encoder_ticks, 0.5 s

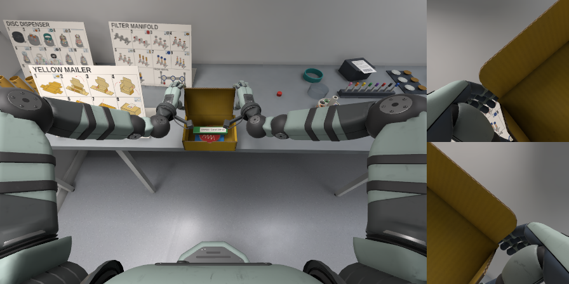R joints 105 27 42 99 -16 56 -54, 662 -85 995, 68 22 -70, 72 -2 70, 68, tips 12 -1 105, 18 79 105, 3 79 105, -11 80 102. L joints 109 26 32 98 -22 53 -51, 665 116 991, 69 -22 -69, -71 -1 -70, 67, tips 12 0 105, 18 -79 105, 3 -79 105, -11 -80 102. Torso joints 742. Base. Head 0 55. Camera 128 0 1464, 57 0 -82, 0 -100 0
3243,2354,2529,3171,1865,2687,1432,68,12,-1,105,18,79,105,3,79,105,-11,80,102,3293,2348,2412,3168,1794,2653,1464,67,12,0,105,18,-79,105,3,-79,105,-11,-80,102,742,0,0,2048,2048,2674

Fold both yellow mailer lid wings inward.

3300,2350,2536,3147,1980,2554,1412,67,16,0,105,18,80,105,3,80,105,-10,80,102,3341,2324,2401,3125,1876,2509,1449,67,17,0,105,18,-79,105,3,-79,105,-11,-80,102,742,0,0,2048,2048,2673
